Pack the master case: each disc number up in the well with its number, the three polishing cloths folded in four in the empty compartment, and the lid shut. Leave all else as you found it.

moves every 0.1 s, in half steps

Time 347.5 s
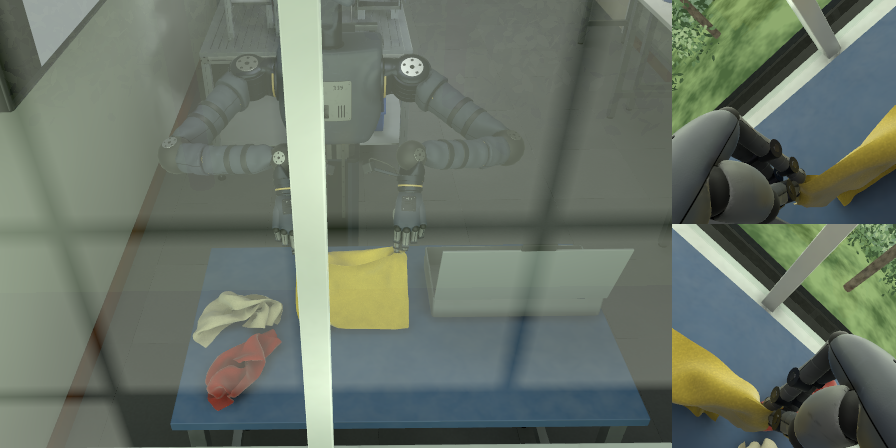C537 R474761568500600500510500401000t514541624i523548625m506545623r490543556l478542551e396725620 L537760569500600500509500600000t516455623i525448626m505457622r490457556l478458551e609729631

R500508534e492500507 L500510534
R500510534 L502512533
R502512533 L502512533
R502516533 L500516534
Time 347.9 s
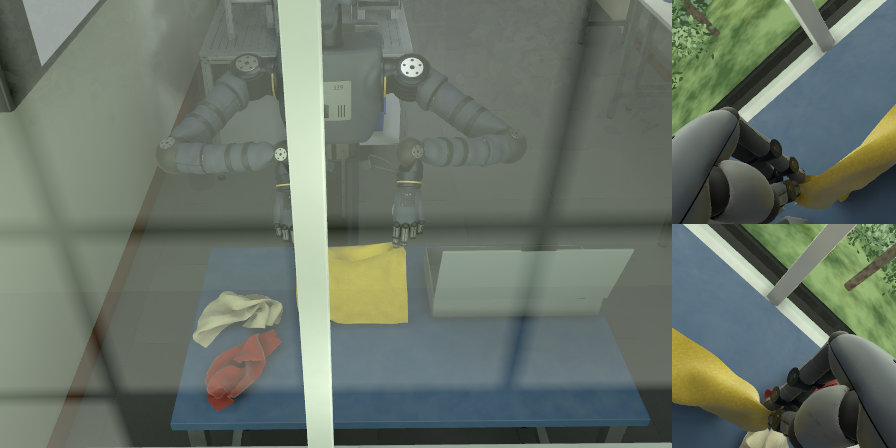C537 R474763574500600500510500401000t514541624i523548625m506545623r490543556l478542551e394726622 L537762575500600500509500600000t516455623i525448626m505457622r490457556l478458551e612730634

R500518534 L500518534
R498520536 L500520535
R500520535 L498520536
R500524535 L500524535
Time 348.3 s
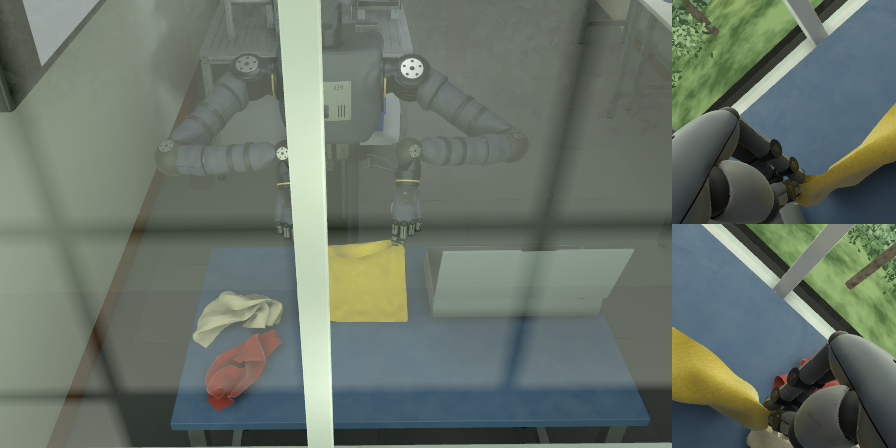C537 R474767582500600500510500401000t514541624i523548625m506545623r490543556l478542551e392729624 L537766582500600500509500600000t516455623i525448626m505457622r490457556l478458551e614732638

R500528535 L500528535
R501532537 L500532535
R500532535e495514510 L500532535
R500534535 L500532535
